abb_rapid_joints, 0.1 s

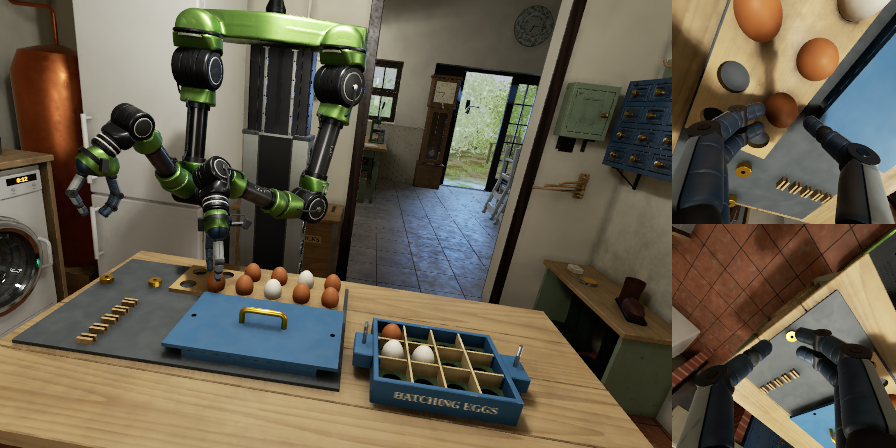R joints 5 1 136 -22 -93 -161, 468 -304 180, 11 -8 -99, -82 56 -14, 25, tips 0 -22 145, 12 20 146, -12 20 146. L joints -39 7 109 -41 -95 -123, 472 6 72, 6 3 -100, 87 50 7, 42, tips 0 30 146, 12 -29 147, -12 -29 147. Torso joints 599. Base. Camera 1275 336 501, -95 -6 -32, -10 99 12
T_ROB_R: MoveAbsJ [4.8,0.7,136.5,-21.6,-92.8,-160.5], vmax, fine, tool0;
T_ROB_R: g_MoveTo 25.2;
T_ROB_R: Set_thumb [0.0,-21.8,145.2];
T_ROB_R: Set_index [11.5,20.5,146.4];
T_ROB_R: Set_middle [-11.5,20.5,146.4];
T_ROB_L: MoveAbsJ [-39.1,7.1,109.1,-40.6,-95.4,-122.7], vmax, fine, tool0;
T_ROB_L: g_MoveTo 42.3;
T_ROB_L: Set_thumb [0.0,30.4,146.0];
T_ROB_L: Set_index [11.5,-28.7,146.8];
T_ROB_L: Set_middle [-11.5,-29.2,146.7];
Set_torso [598.7];
Set_base [0.0,0.0,0.0];

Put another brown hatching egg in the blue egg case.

T_ROB_R: g_MoveTo 25.3;
T_ROB_R: Set_thumb [0.0,-22.1,145.3];
T_ROB_R: Set_index [11.5,20.5,146.1];
T_ROB_R: Set_middle [-11.5,20.5,146.1];
T_ROB_L: MoveAbsJ [-39.2,6.4,107.9,-40.5,-93.9,-121.3], vmax, fine, tool0;
T_ROB_L: g_MoveTo 42.4;
T_ROB_L: Set_thumb [0.0,30.5,146.0];
T_ROB_L: Set_index [11.5,-28.4,146.8];
T_ROB_L: Set_middle [-11.5,-28.8,146.6];
Set_base [0.1,0.2,0.0];
